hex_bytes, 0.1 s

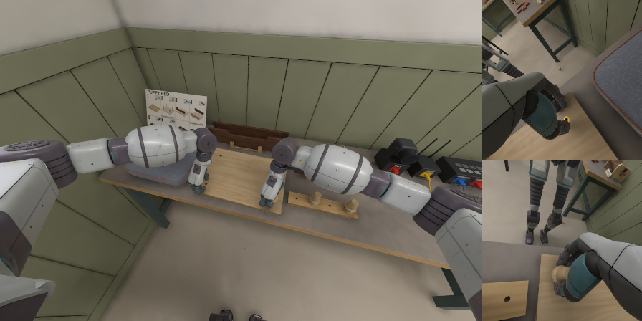R 149 654 376, 21 95 21, -66 30 -69, 37, tips 20 32 152, 35 87 154, 9 91 155. L -184 663 461, 10 96 27, 36 -29 89, 29, tips 21 -33 153, 34 -83 154, 9 -83 155. Base. Head 5 47. Camera 1528, 0 74 68, 100 0 0

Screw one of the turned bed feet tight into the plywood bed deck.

800800800800800800AFE7F97C680D80682780780082D80D8057F88017FE8037F49CD7FF82D8008007D78008007D7800800800800800800
